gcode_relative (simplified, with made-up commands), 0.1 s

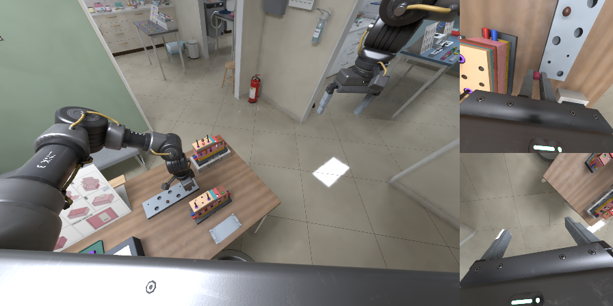R 560 -336 1316, 0 0 -100, 0 100 0, 110. L 459 222 920, 0 0 -100, 79 61 0, 14. Base. Camera 126 4 1621, 62 3 -78, 4 -100 0

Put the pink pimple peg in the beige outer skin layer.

T2 G91 G1 X-13.1 Y-13.4 Z13.5 A0.0 B0.0 C0.0 S0.1
